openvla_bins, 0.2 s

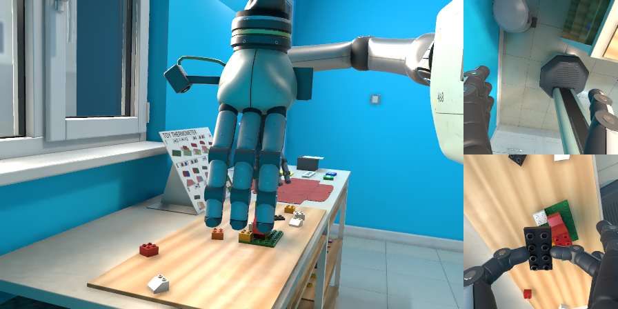R 78 59 1192, -6 99 13, 80 13 -59, 25, tips 0 -23 130, 23 79 145, 0 19 130, -23 79 145. L 22 42 439, -5 99 12, 20 -11 97, 126, tips 0 76 145, 23 -74 147, 0 -74 147, -23 -74 147. Base. Camera 373, 5 -99 -12

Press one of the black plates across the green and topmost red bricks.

134 136 98 130 86 123 20 128 128 128 128 128 128 128 128 128 128 128 128 128 128 128 128 128 128 255 128 128 128 128 128 128 128 128 128 128 128 128 128 128 128
